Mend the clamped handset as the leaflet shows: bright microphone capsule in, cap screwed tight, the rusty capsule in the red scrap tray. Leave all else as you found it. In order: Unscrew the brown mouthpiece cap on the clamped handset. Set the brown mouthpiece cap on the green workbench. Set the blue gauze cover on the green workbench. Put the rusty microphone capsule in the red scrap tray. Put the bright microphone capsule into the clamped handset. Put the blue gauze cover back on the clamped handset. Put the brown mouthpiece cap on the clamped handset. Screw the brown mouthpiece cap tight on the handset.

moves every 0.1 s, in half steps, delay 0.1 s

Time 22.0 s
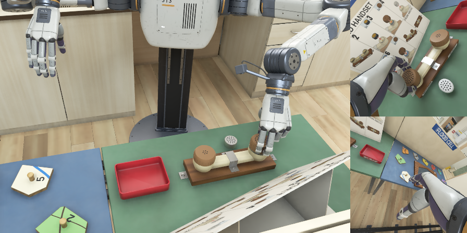C541 R424625440500600500499500400096t515488623i521606624m504606625r487607622l472604602e371613517 L565660405501600501515499599049t515485624i524421625m505421625r490458557l479459552e627600487

L502500499499384498500
L502500499500380500500e411484436
L502500499500378500500
L502500499499380498500e408504445
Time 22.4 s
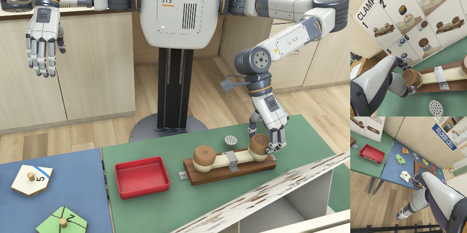C541 R424625440500600500499500400096t515488623i521606624m504606625r487607622l472604602e371613517 L565660405500600500433499575049t515485624i524421625m505421625r490458556l478459551e613596475

L502500499500380497500m501521494e404506450
L503502500502382499500e404494460
L501500502502390499500e411492470
L501500502500404500500e423492478
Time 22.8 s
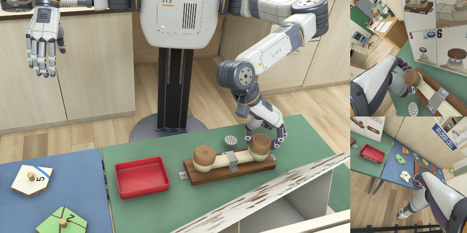C541 R424625440500600500499500400096t515488623i521606624m504606625r487607622l472604602e371613517 L565660405500600500400500502049t514486624i524422625m506421625r490458556l478459551e595596465

L501500502500424500500
L501500502500452500500
L501500502502478499500
hold
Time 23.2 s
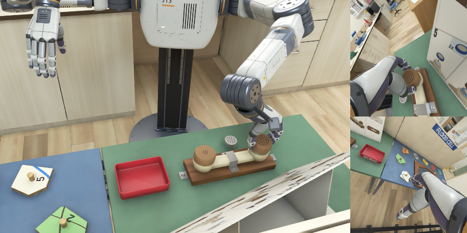C541 R424625440500600500499500400096t515488623i521606624m504606625r487607622l472604602e371613517 L565660405500600500413500450049t514485624i524421625m507421625r490458556l478459551e584597462

hold
L501500502500502500500t504466491i498517497m499517496
L501500502500504500500t501488499i499506500m500506499
L500500500500510500500t500501500i500499500m500499500
